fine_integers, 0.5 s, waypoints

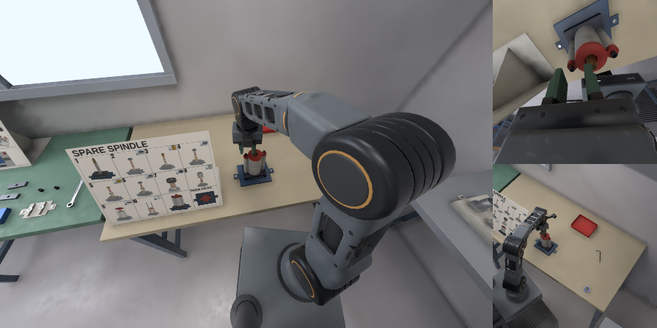R 408 204 181, 0 0 -100, 6 -100 0, 30. Base. Head 5 54. Camera 13 173 633, 58 5 -81, 9 -100 0
40759,20445,18131,31364,1019,26,3049,0,0,0,899,9459

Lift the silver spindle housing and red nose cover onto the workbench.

41390,18433,18155,28272,-13675,9,6276,12,0,0,893,9455
